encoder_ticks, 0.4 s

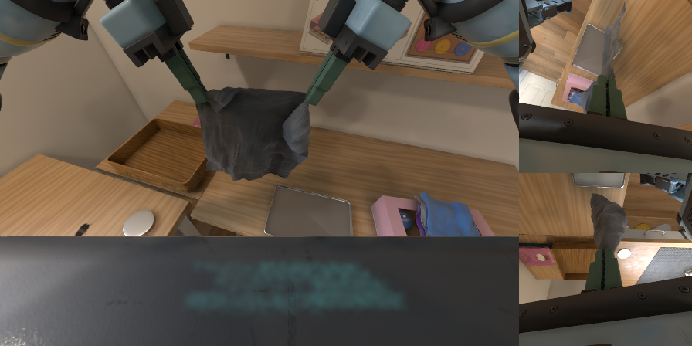R joints 106 33 -59 106 111 -101 -9, 371 -91 425, 1 35 -94, -100 0 -1, 1. L joints 106 35 -60 105 113 -101 -10, 374 100 425, 0 -36 -93, 100 1 -1, 2. Torso joints 515. Base. Head 0 52. Camera 90 0 573, 62 0 -79, 0 -100 0
3254,2424,1373,3250,3315,899,1944,1,3255,2442,1369,3243,3328,900,1932,2,515,0,0,2048,2048,2640

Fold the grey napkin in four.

3255,2424,1375,3251,3320,896,1946,0,3258,2440,1369,3247,3329,900,1938,0,515,0,0,2048,2047,2640
